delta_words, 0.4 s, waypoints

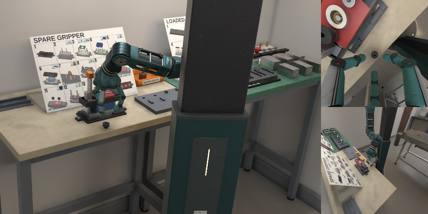R -140 742 1545, 1 100 1, 71 0 -70, 50, tips 0 -33 152, 29 17 153, -29 17 152. Base. Camera 821, 3 42 91, 100 -8 0

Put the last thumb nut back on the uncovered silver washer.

R down 57 near 2 tipaway 0 open 1t500500501i500500500m500500500 B500500500
